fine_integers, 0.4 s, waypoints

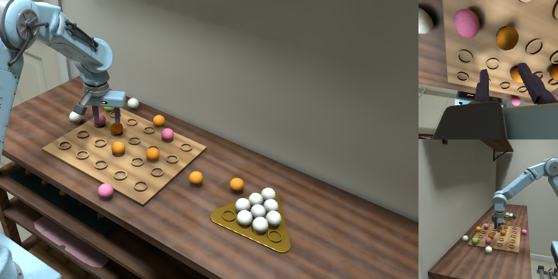R 548 119 85, 0 0 -100, 50 -87 0, 48. Base. Camera -147 -617 758, 71 38 -59, 52 -85 8
54772,11911,8464,-30318,-8155,-30,4798,0,0,0

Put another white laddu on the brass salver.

55962,26327,6104,-28469,-13245,-70,4799,2,5,0
